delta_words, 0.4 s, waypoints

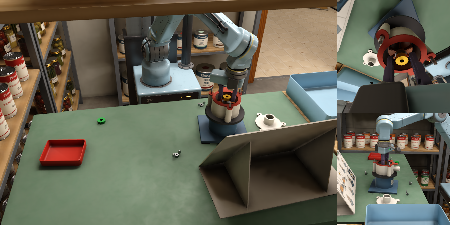R 216 573 833, -1 100 0, -92 -1 38, 32. Base. Camera 721, 0 61 79, 100 -1 0

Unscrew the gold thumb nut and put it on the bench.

R left 10 near 9 cw 51 B500500500
